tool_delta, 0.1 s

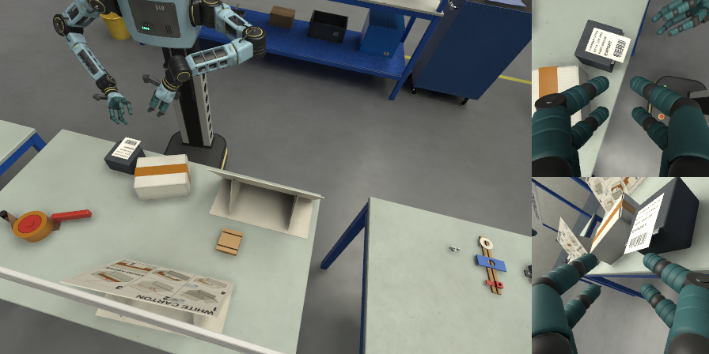R -588 911 948, 55 20 -81, -56 80 -19, 44, tips 19 -30 131, 19 30 131, -19 30 131, -19 -30 131. L -383 758 848, -57 82 -3, -5 0 100, 20, tips 19 17 131, 19 -19 131, -19 -20 131, -19 21 131. Base. Camera 1835, 6 81 58, 100 -8 0

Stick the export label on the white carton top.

R460472523505537535501i500500500r500499500 L500500500500500500490t500494500i500506500m500505500r500495500 B500500500
